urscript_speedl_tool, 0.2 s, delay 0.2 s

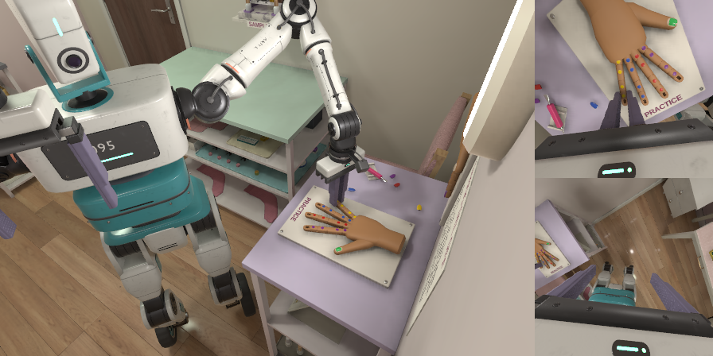R -321 317 290, 0 100 0, -95 0 -33, 128. L 144 703 631, 0 100 0, -84 0 -54, 15. Base. Camera 739, -6 69 72, 100 9 0

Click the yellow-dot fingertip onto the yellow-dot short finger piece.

speedl(in_tool([0.000, 0.000, 0.000, 0.00, 0.00, 0.00]), a=5) # right
rq_move(0) # right
speedl(in_tool([0.000, -0.001, -0.004, 0.00, 0.00, 0.00]), a=5) # left
rq_move(196) # left
set_base([0.000, 0.000, 0.00])
